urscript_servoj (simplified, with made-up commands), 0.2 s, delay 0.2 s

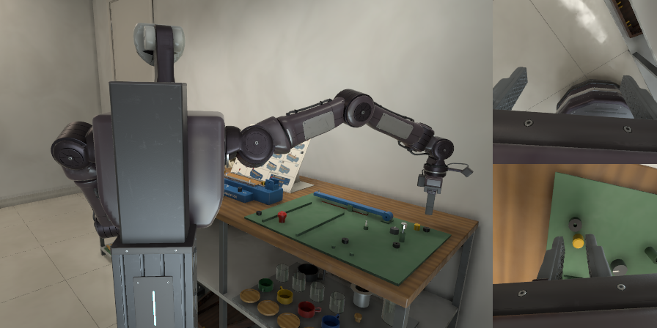R joints -22 116 -55 48 -25 64 -153, 202 -829 846, -1 0 -100, -83 56 0, 24. L joints 23 -5 7 77 -37 -102 32, 554 185 648, 0 0 -100, 0 -100 0, 110. Torso joints 579. Base. Camera -775 -143 1237, 97 -7 -23, -7 -100 2
right: servoj([-0.3822, 2.0221, -0.9557, 0.8312, -0.4322, 1.1231, -2.6774])
right: rq_move(199)
left: servoj([0.4069, -0.0906, 0.1212, 1.3481, -0.6500, -1.7869, 0.5629])
left: rq_move(0)
set_torso([0.579])
set_base([0.000, 0.000, 0.0000])

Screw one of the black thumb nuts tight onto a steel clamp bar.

right: servoj([-0.4105, 1.9954, -0.9335, 0.8226, -0.4156, 1.1050, -2.6655])
right: rq_move(178)
set_base([0.000, 0.000, -0.0001])
